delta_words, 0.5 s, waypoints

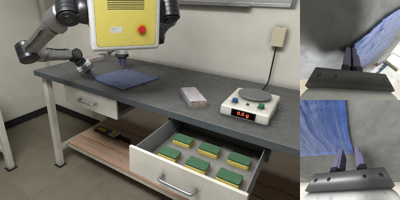R -197 481 1782, 8 99 -7, -73 11 67, 26. L -379 510 1575, 55 82 15, 79 -57 22, 3. Base. Camera 700, 1 40 92, 100 -1 0

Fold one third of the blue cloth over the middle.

R away 1 L left 7 up 13 near 2 tipleft 2 open 23 B500500500
